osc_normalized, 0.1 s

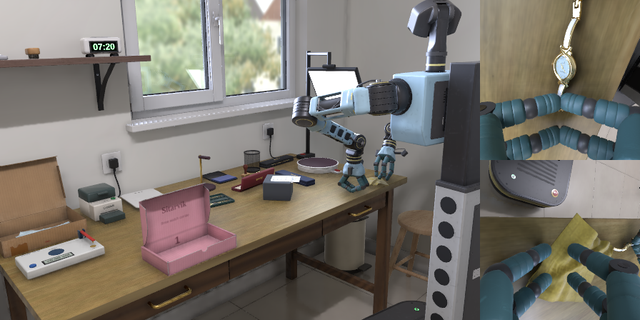R 387 -154 24, -24 52 -82, -19 80 56, 16, tips 19 -16 131, 19 16 131, -19 16 131, -19 -17 130. L 342 66 -2, 1 -2 -100, -92 -40 0, 0, tips 19 7 109, 19 -6 107, -19 -5 108, -19 5 108. Base. Camera -896 1318 584, 84 -48 -25, -51 -86 -3

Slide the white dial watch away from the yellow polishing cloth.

[0.000, 0.000, 0.000, 0.000, 0.000, 0.000, 0.72, 0.000, 0.000, 0.000, 0.000, 0.000, 0.000, 0.000, 0.000, 0.000, 0.000, 0.000, 0.000, -0.001, 0.019, 0.000, 0.000, 0.000, 0.000, 1.00, 0.000, 0.000, 0.000, 0.000, 0.000, 0.000, 0.000, 0.000, 0.000, 0.000, 0.000, 0.000, 0.000, 0.000, 0.000]
